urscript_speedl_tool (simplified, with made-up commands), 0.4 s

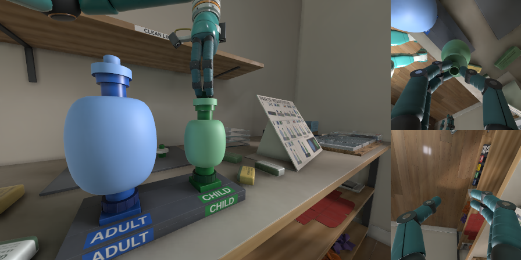R 413 55 148, 0 100 0, -67 0 75, 56, tips 0 -37 146, 12 36 147, -12 36 147. L 22 -54 295, 0 100 -3, 26 3 96, 10, tips 0 14 144, 12 -14 146, -12 -13 146. Base. Camera 183, 0 11 99, 100 0 0

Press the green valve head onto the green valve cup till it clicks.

right: speedl(in_tool([0.000, 0.000, 0.000, 0.00, 0.00, 0.00]), a=5)
right: rq_move(141)
right: set_thumb([0.000, 0.000, 0.000])
right: set_index([0.000, 0.000, 0.000])
right: set_middle([0.000, 0.000, 0.000])
left: speedl(in_tool([0.000, 0.000, 0.009, 0.00, 0.00, 0.00]), a=5)
left: rq_move(219)
left: set_thumb([0.000, 0.069, 0.029])
left: set_index([0.000, -0.059, 0.020])
left: set_middle([0.000, -0.061, 0.022])
set_base([0.000, 0.000, 0.000])
